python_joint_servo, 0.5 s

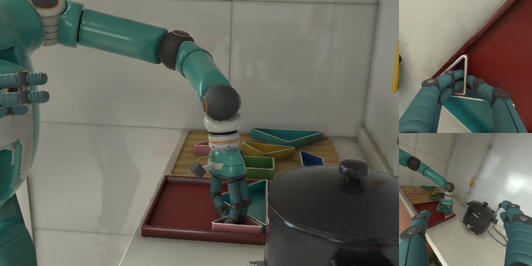R joints 23 45 10 125 98 -54 39, 443 -161 338, 48 88 -7, 81 -41 42, 126, tips 0 -75 146, 12 74 147, -12 74 147. L joints 73 50 -68 79 -104 73 -156, 565 207 31, 14 -6 -99, -93 35 -15, 1, tips 0 9 145, 12 -9 146, -12 -9 146. Torso joints 479. Base. Camera 1003 -600 521, -51 80 -32, 84 54 1
right.servo_j([0.408, 0.784, 0.182, 2.190, 1.713, -0.946, 0.675])
right.gripper.move(0.126)
right.move_thumb(0.000, -0.075, 0.146)
right.move_index(0.012, 0.074, 0.147)
right.move_middle(-0.012, 0.074, 0.147)
left.servo_j([1.273, 0.867, -1.185, 1.383, -1.816, 1.270, -2.718])
left.gripper.move(0.001)
left.move_thumb(0.000, 0.009, 0.145)
left.move_index(0.012, -0.009, 0.146)
left.move_middle(-0.012, -0.009, 0.146)
torso.move(0.479)
base.move(0.000, 0.000, 0.000)

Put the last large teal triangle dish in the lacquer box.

left.servo_j([1.281, 0.873, -1.181, 1.391, -1.808, 1.280, -2.716])
left.gripper.move(0.010)
left.move_thumb(0.000, 0.014, 0.145)
left.move_index(0.012, -0.013, 0.147)
left.move_middle(-0.012, -0.014, 0.147)
